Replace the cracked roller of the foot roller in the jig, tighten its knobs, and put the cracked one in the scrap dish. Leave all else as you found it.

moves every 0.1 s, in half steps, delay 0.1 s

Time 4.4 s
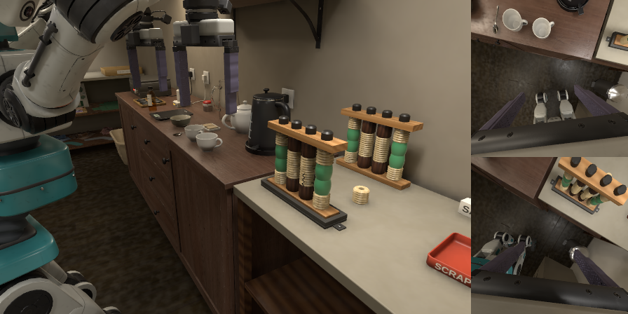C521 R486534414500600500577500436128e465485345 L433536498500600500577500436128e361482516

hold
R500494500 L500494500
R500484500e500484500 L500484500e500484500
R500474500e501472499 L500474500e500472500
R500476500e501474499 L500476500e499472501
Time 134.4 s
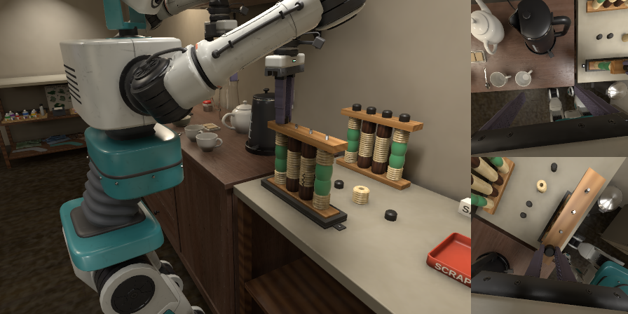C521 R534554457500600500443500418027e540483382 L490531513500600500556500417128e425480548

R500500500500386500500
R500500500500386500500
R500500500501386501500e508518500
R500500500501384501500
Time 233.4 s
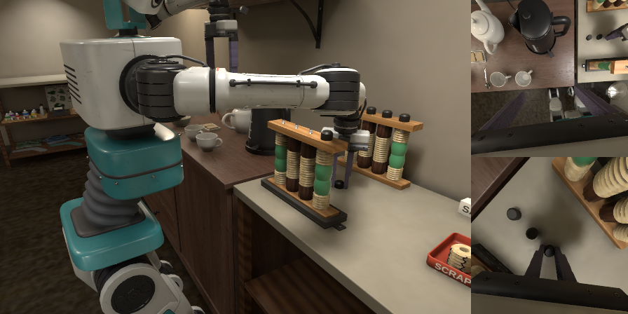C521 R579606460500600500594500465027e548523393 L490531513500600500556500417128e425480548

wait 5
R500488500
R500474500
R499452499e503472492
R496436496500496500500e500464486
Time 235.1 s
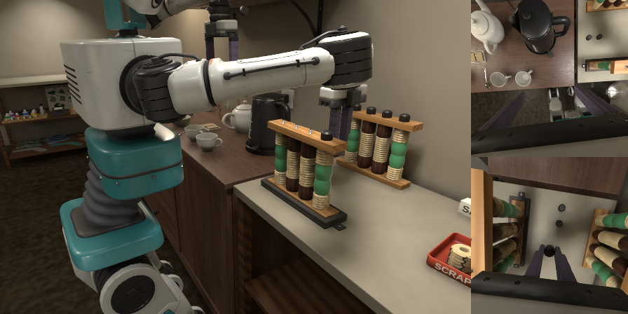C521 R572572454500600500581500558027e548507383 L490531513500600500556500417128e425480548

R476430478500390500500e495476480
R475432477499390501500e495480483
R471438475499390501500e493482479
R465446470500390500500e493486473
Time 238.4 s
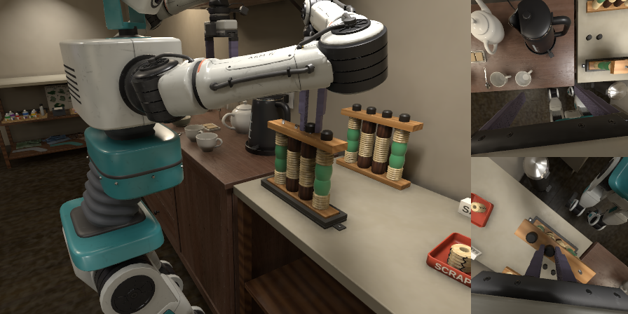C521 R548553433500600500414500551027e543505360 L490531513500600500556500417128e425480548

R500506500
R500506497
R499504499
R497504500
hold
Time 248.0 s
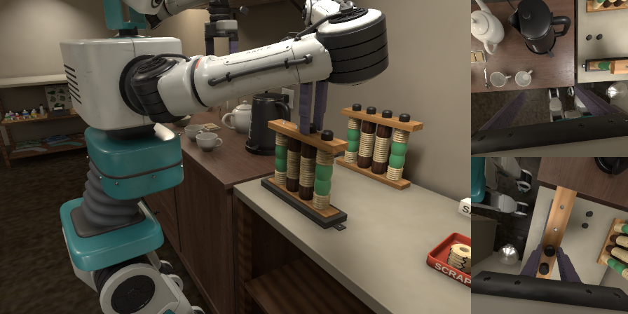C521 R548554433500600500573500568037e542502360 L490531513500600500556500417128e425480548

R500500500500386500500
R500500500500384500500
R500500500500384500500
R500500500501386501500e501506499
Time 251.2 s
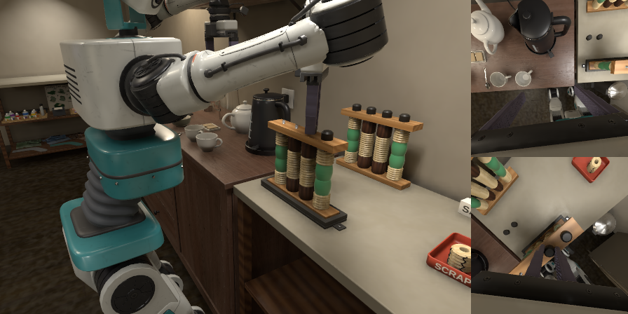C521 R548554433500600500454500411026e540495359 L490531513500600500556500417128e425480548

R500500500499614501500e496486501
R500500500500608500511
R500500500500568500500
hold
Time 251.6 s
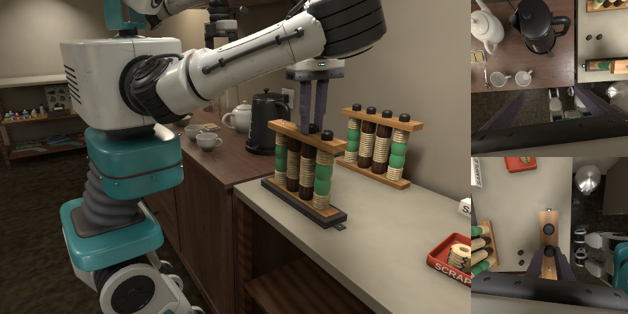C521 R548554433500600500404500472026e539493358 L490531513500600500556500417128e425480548

hold
hold
hold
hold
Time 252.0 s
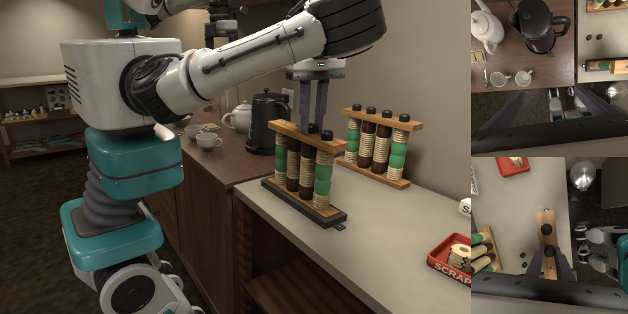C521 R548554433500600500403500476028e539493358 L490531513500600500556500417128e425480548

hold
R499500501500492500500
R499500501500452500500
R500500500500408500500e503506500
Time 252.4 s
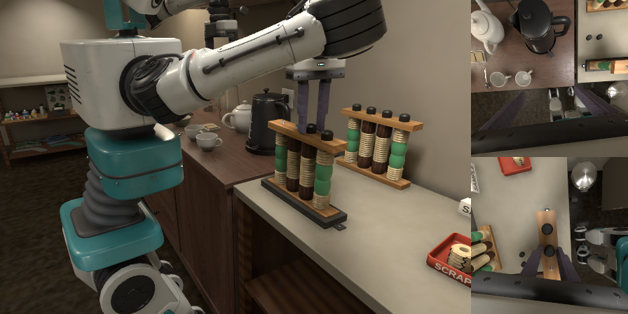C521 R548554433500600500405500468037e539493359 L490531513500600500556500417128e425480548

R500500500500390500500
R500500500500386500500
R500502500500384500500e504512501
R501500499500386500500
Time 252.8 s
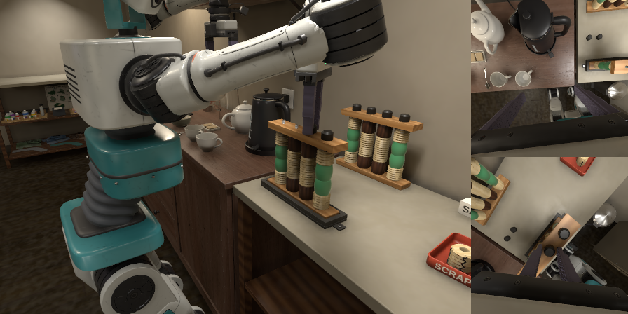C521 R548554433500600500460500408037e540495359 L490531513500600500556500417128e425480548

R500500500500386500500
R500500500500386500500e503506503
R500500500499386501500
R500498500500384500500
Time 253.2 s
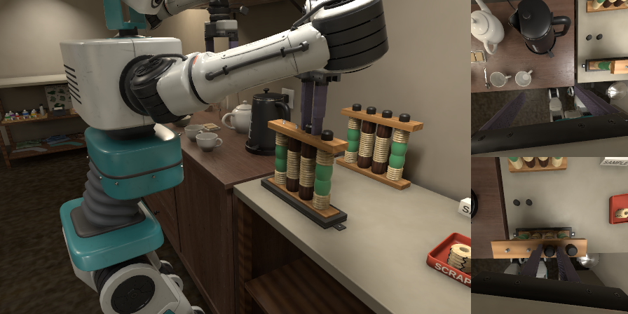C521 R548554433500600500544500410037e541497359 L490531513500600500556500417128e425480548

R500500500500384500500
R501502499500386500500e501504501
R500502500500386500500
R499498501500386500500
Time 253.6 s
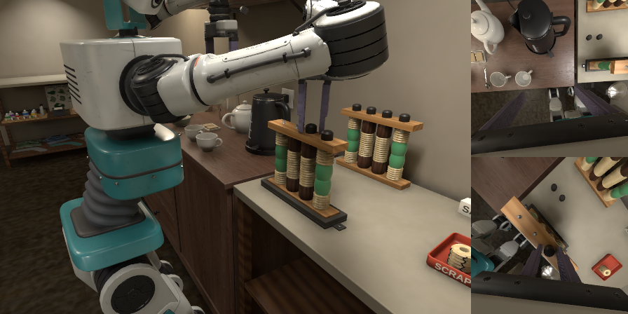C521 R548554433500600500597500477037e542499359 L490531513500600500556500417128e425480548

R500500500500386500500
R500500500500384500500e503508500
R500500500500384500500
R500500500500386500500
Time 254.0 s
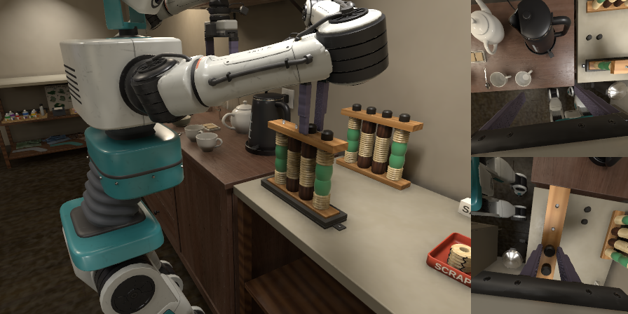C521 R548554433500600500580500560037e542502360 L490531513500600500556500417128e425480548

R500500500501386499500e500506497
R500500500501386501500
R500500500500386500500
R500500500500384500500e501504501
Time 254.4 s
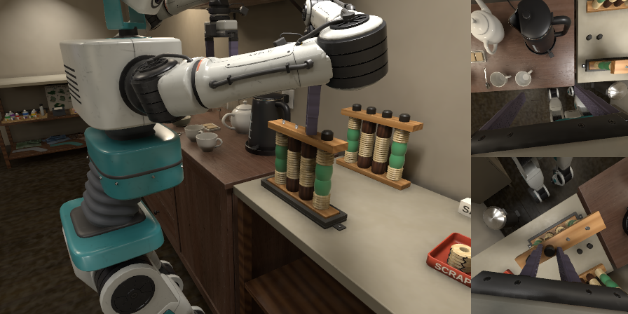C521 R548554433499600500506500600037e543504360 L490531513500600500556500417128e425480548

R500500500500384500500
R500500500500394500463
R500502500500434500500
hold
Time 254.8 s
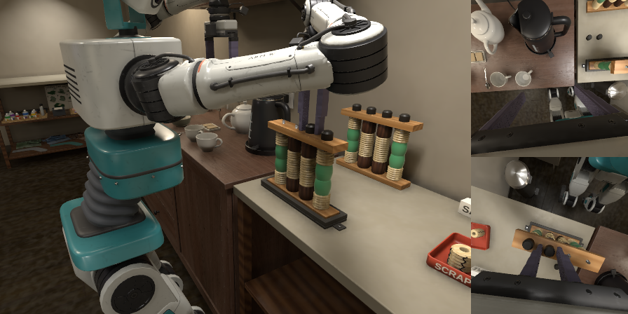C521 R548554433500600500432500573037e543505361 L490531513500600500556500417128e425480548

hold
R500500500500500500500
hold
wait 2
R500500500500548500500
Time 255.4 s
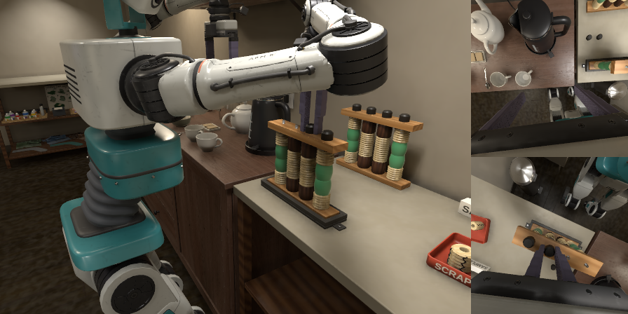C521 R548554433500600500429500570026e543506361 L490531513500600500556500417128e425480548

R500500500500598500500e497490497
R500500500500614500500
R500500500500614500500
R500500500500614500500e496490496
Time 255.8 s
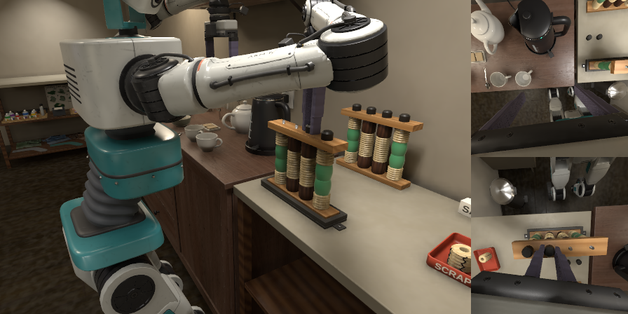C521 R548554433500600500479500598026e543504360 L490531513500600500556500417128e425479548

R500500500500614500500
R500500500500616500500
R500500500500616500500e497490497
R500500500500614500500
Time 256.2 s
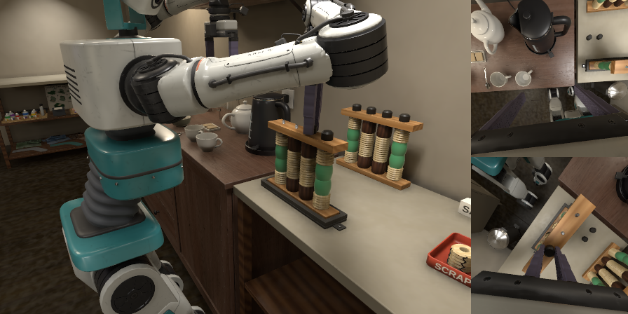C521 R548554433500600500562500579026e542503360 L490531513500600500556500417128e425480548

R500500500500614500500
R500500500500616500500e496488499
R500500500500616500500
R500500500500614500500
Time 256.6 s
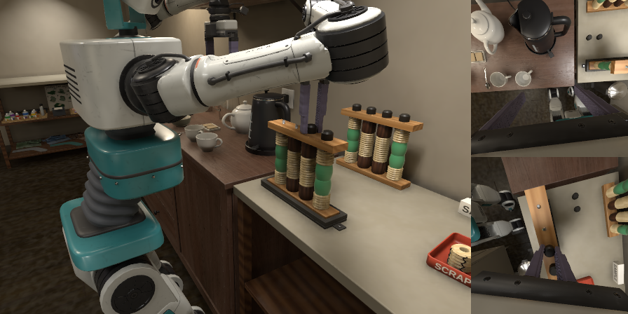C521 R548554433500600500600500503026e542500359 L490531513500600500556500417128e425480548

R500500500499614501500e497488500
R500500500499614501500
R499500499500616500500
R499500499500616500500e496488499
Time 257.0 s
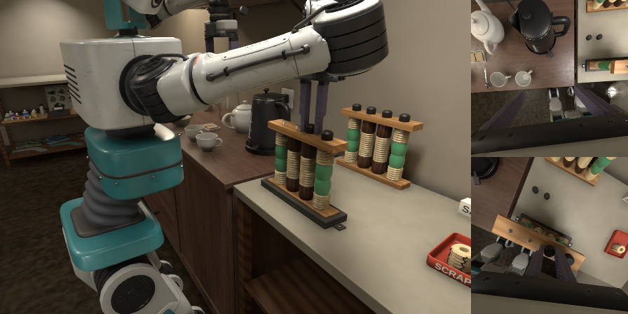C521 R548554433500600500566500425026e541498359 L490531513500600500556500417128e425480548

R500500500499614501500
R500500500499614501500
R500500500500616500500e494486500
R499500499500616500500
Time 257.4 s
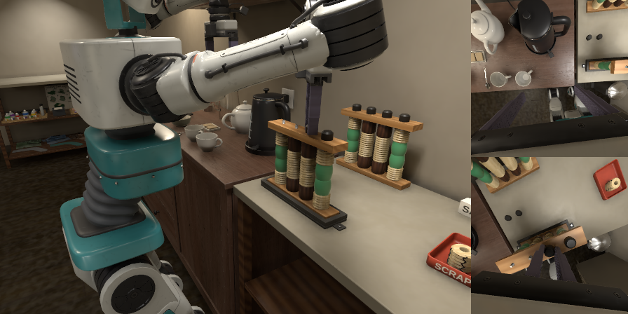C521 R548554433500600500485500401026e540496359 L490531513500600500556500417128e425479548

R500500500499614501500
R500500500499614501500
R499500499500606500511e494486500
R499500499500566500500
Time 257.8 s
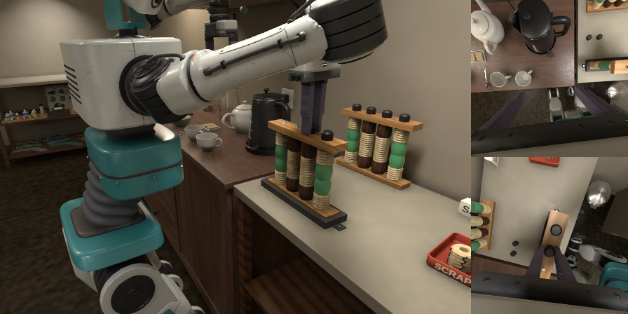C521 R548554433500600500414500448026e540494359 L490531513500600500556500417128e425480548

R500500500499524501500
hold
R500500500500492500500
R500500500500450500500
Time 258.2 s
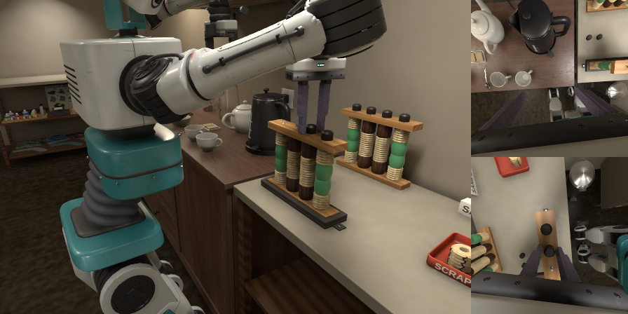C521 R548554433500600500403500476037e539492359 L490531513500600500556500417128e425480548

R500500500500408500500
R500500500501390501500e503510497
R500500500501386501500
R500498500500384500500
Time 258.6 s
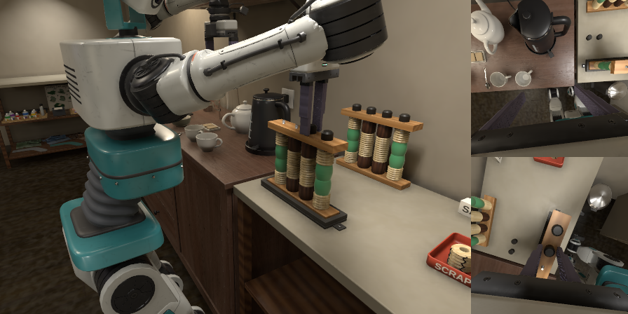C521 R548555433499600500432500427037e540494359 L490531513500600500556500417128e425480548

R501500499500384500500e504510501
R500500500500386500500
R500500500500386500500
R500502500500384500500e503508500
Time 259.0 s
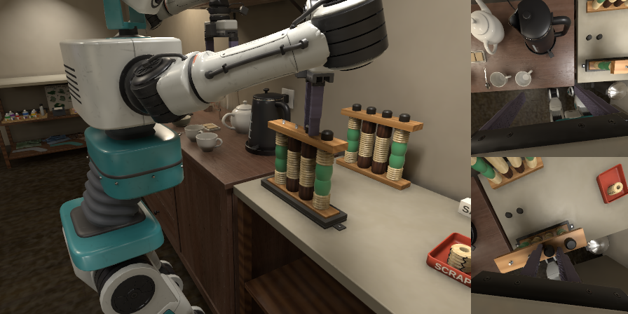C521 R548554433500600500513500401037e541497359 L490531513500600500556500417128e425480548

R500500500500386500500
R500500500500386500500
R500500500500386500500e503508500
R500500500500386500500
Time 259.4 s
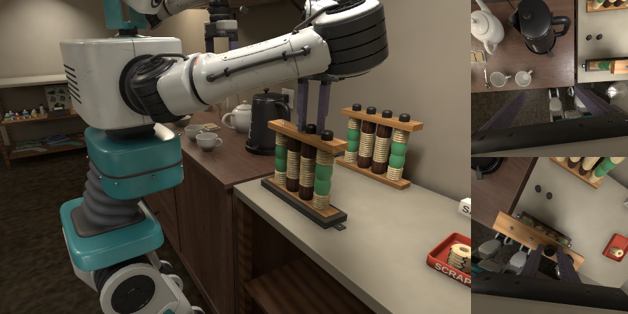C521 R548554433500600500584500447037e542499359 L490531513500600500556500417128e425480548

R500500500500384500500
R500500500500384500500e501506501
R500500500500386500500
R500500500500386500500
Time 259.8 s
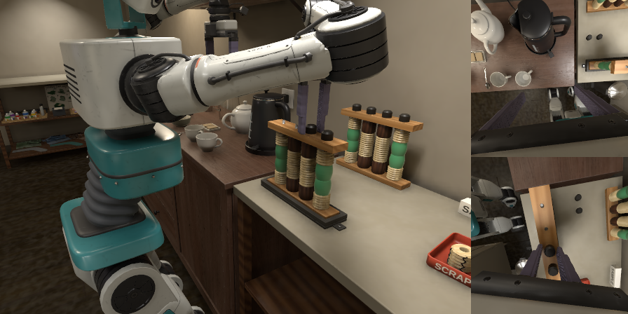C521 R548554433500600500595500531037e542501359 L490532513500600500556500417128e425480548

R500500500500384500500
R500500500501386501500e501506499
R500500500501386501500
R500500500500386500500
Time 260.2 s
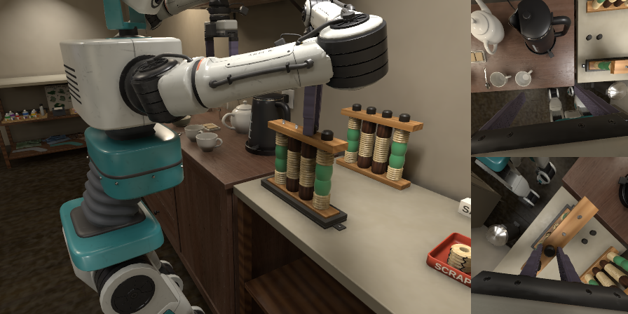C521 R548554433499600500537500593037e543503360 L490531513500600500556500417128e425479548

R500500500500392500463e501506501
R501500501501434499500
R501500501501478499500
R500500500
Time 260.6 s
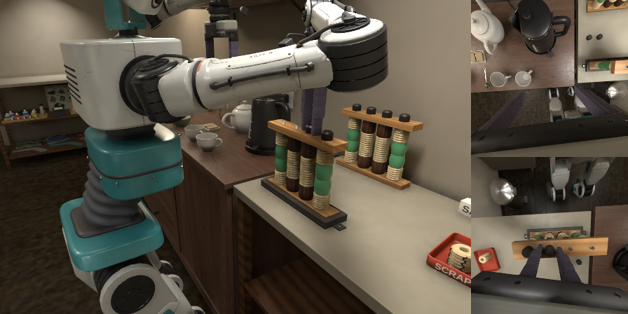C521 R548554433500600500467500594037e543505360 L490532513500600500556500417128e425480548

hold
hold
hold
hold
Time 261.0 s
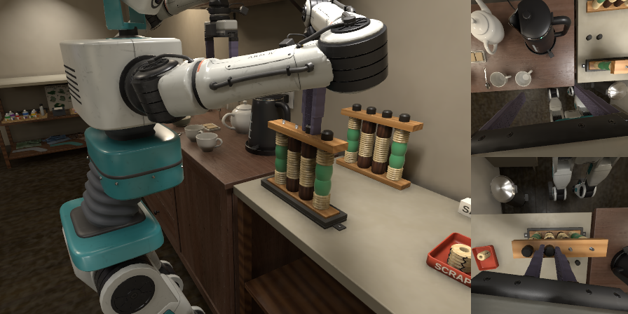C521 R548554433500600500466500594027e543505360 L490531513500600500556500417128e425480548

R500500500500508500500
R500500500500548500500
R500500500500592500500
R500500500500610500500e497488500
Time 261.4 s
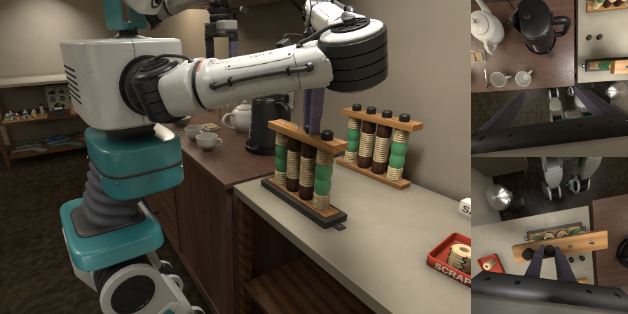C521 R548554433500600500491500600027e543505360 L490531513500600500556500417128e425480548

R500500500499614501500
R500500500499616501500
R500500500500616500500e497490500
R499500499500614500500
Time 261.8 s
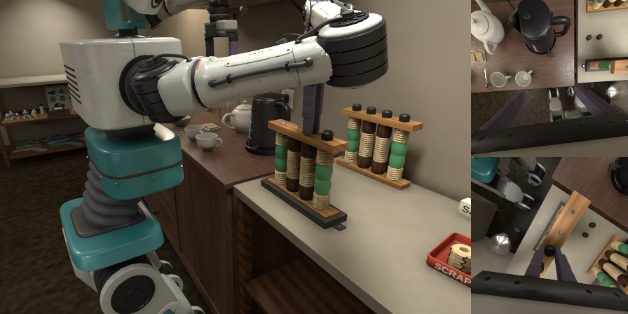C521 R548554433500600500570500571027e543503360 L490531513500600500556500417128e425480548

R500500500499614501500
R500500500499614501500e497488500
R500500500500616500500
R500500500500616500500
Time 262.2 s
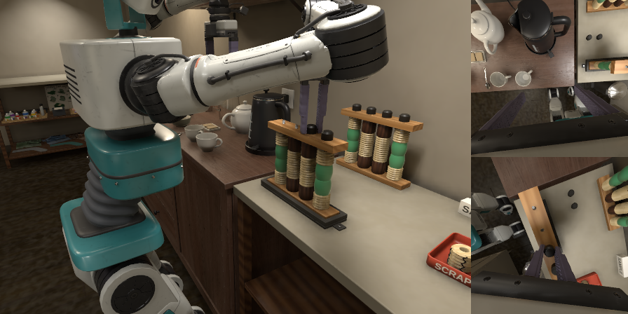C521 R548555433500600500600500492027e542501359 L490531513500600500556500417128e425480548

R500500500500614500500e497490500
R500500500500614500500
R500500500500616500500
R500500500500616500500e496488499
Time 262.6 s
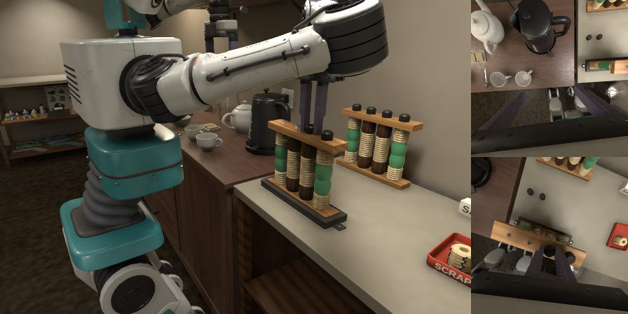C521 R548555433500600500558500418027e541499359 L490531513500600500556500417128e425480548

R500500500500614500500
R500500500500614500500
R500500500500616500500e494486497
R500500500500616500500
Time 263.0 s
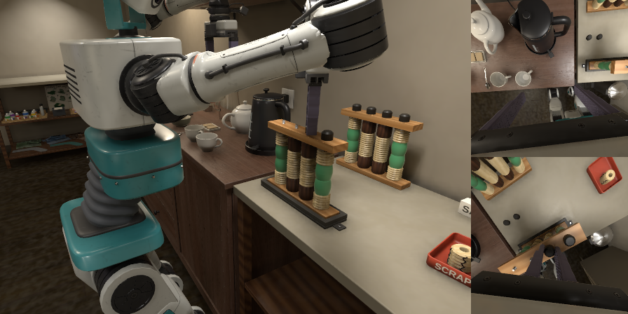C521 R548555433500600500474500403027e541497359 L490531513500600500556500417128e425480548

R500500500500614500500
R500500500500614500500e496488499
R500500500500606500500
R500500500500566500500
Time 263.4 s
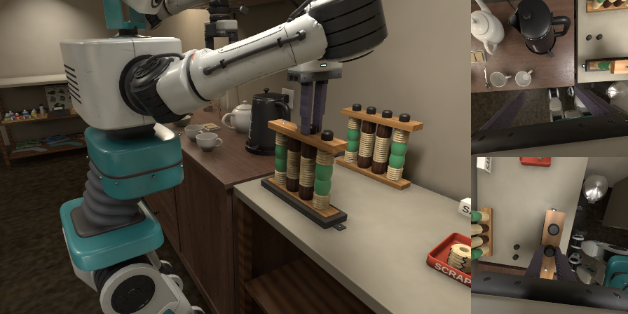C521 R548555433500600500410500457027e539494359 L490531513500600500556500417128e425479548

R500500500500524500500
hold
hold
R500500500500500500510
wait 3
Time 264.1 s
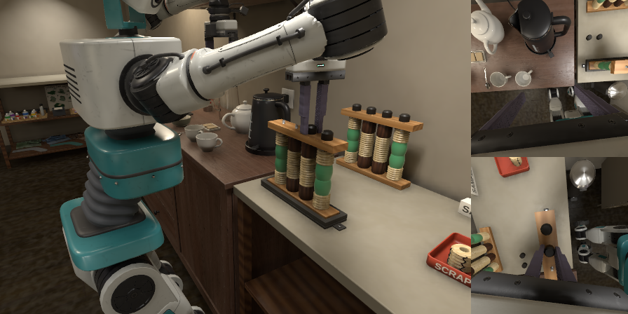C521 R548555433500600500403500476027e539493358 L490531513500600500556500417128e425479548

hold
hold
R500500500500492500500
R500500500500454500500
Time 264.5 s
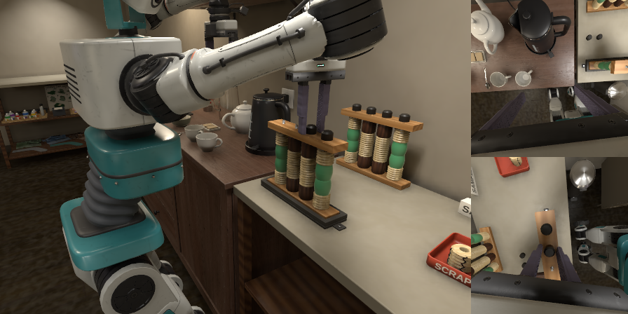C521 R548555433500600500403500476037e539493358 L490531513500600500556500417128e425479548

R500500500500412500500e501506501
R500500500500394500500
R500500500500392500500
R500500500500392500500e504508501
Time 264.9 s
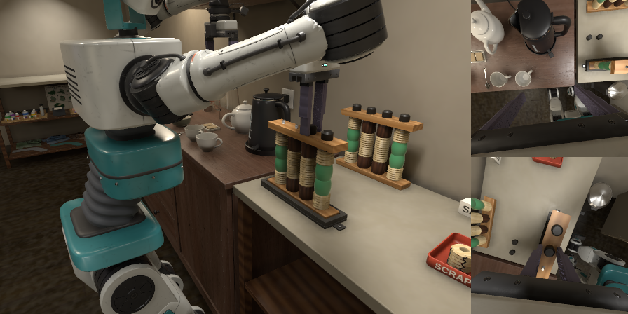C521 R548555433500600500430500428037e540495359 L490531513500600500556500417128e425480548

R500500500500392500500
R500500500500392500500
R500502500500392500500e503508503
R500500500500392500500
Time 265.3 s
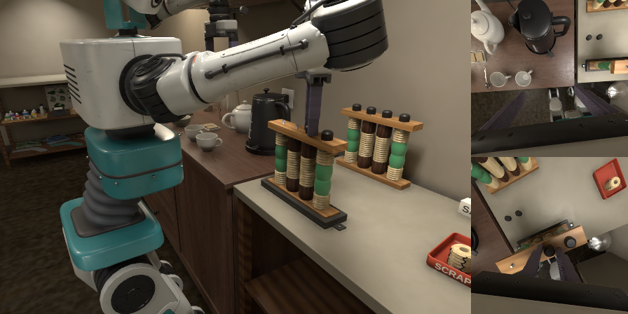C521 R548555433500600500505500400037e541497359 L490531513500600500556500417128e425479548

R500498500500392500500
R501500499500392500500
R500500500500392500500e501504501
R500500500500392500500
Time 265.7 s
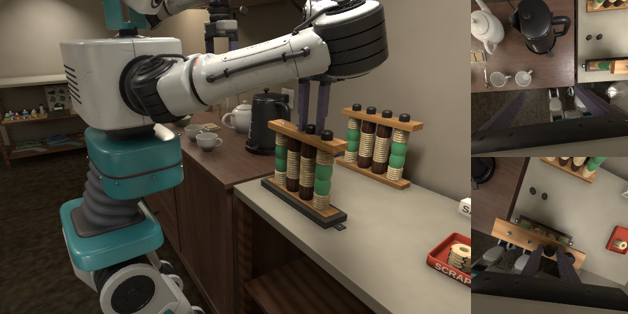C521 R548555433500600500577501436037e541500359 L490531513500600500556500417128e425480548

R500500500500392500500
R500502500500392500500
R500500500500392500500e501502501
R500500500500392500500
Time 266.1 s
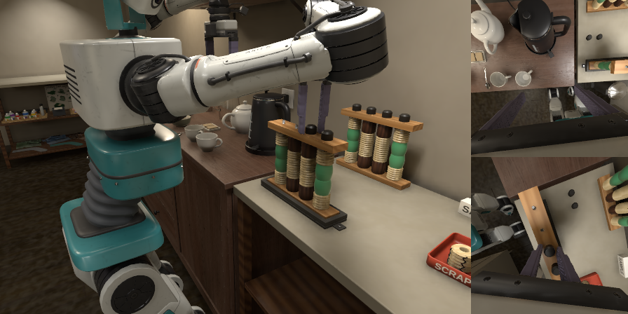C521 R548555433499600500599501513037e542502359 L490531513500600500556500417128e425480548

R500500500501392499500
R500500500501392499500
R500500500500392500500e501504501
R500500500500390500500
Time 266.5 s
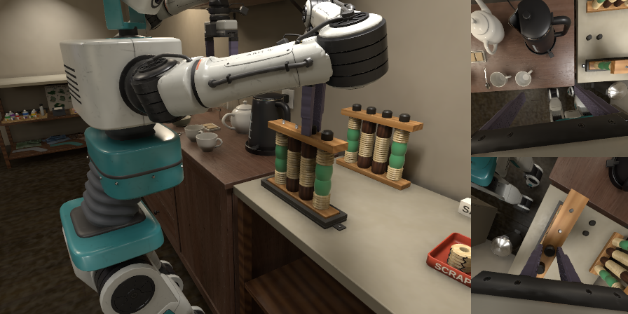C521 R548555433500600500558500582037e543503359 L490531513500600500556500417128e425480548

R500500500500390500500
R500500500500392500500
R500500500500392500500e501504501
R500500500500392500500
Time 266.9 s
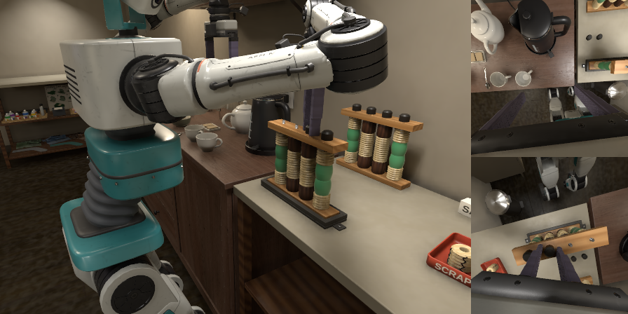C521 R548555433500600500478500598037e543505360 L490531513500600500556500417128e425480548

R500500500500400500463
R500500500500438500500
hold
hold
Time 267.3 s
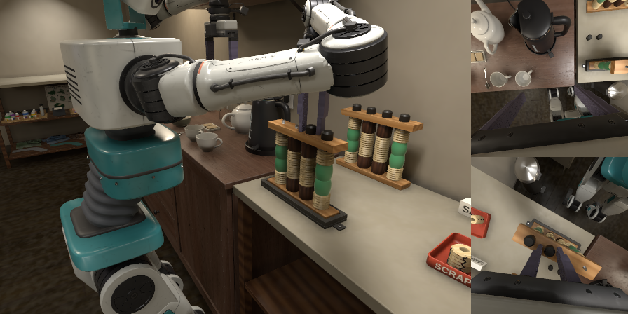C521 R548555433500600500422500562037e544506361 L490531513500600500556500417128e425480548

R500500500501500501500
hold
R500500500500508500500
R500500500500546500500e499494499
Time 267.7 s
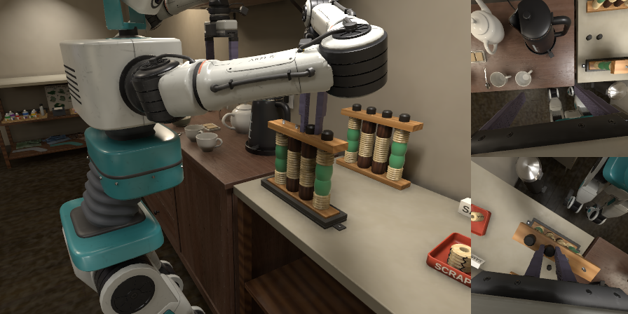C521 R548555433500600500421500561027e544506360 L490531513500600500556500417128e425480548

R500500500500588500500
R500500500500606500500e496486496
R500500500500610500500
R500500500500610500500
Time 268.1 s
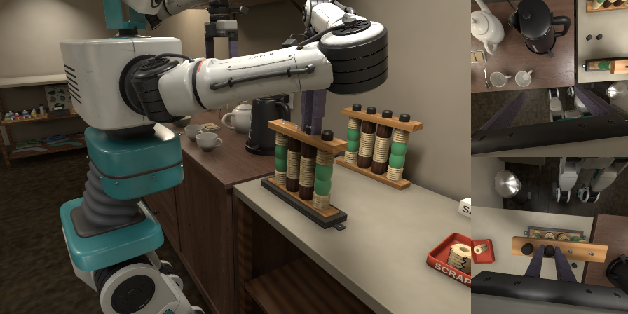C521 R548555433500600500465500594027e543505360 L490531513500600500556500417128e425480548

R500500500500610500500
R500500500500610500500e497490500
R500500500500610500500
R500500500500612500500
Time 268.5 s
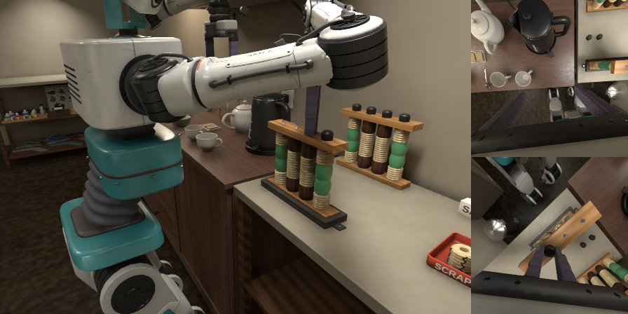C521 R548555433500600500547500588027e543503360 L490531513500600500556500417128e425480548

R500500500500612500500e497490500
R500500500499610501500
R500500500499610501500
R499500499499610501500e497488500
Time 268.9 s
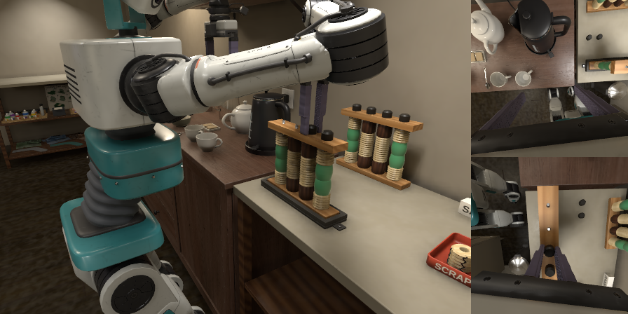C521 R548555433500600500597500524027e542501359 L490531513500600500556500417128e425480548

R499500499499610501500
R499500499499610501500
R499500499499610501500e497490500
R499500499499610501500
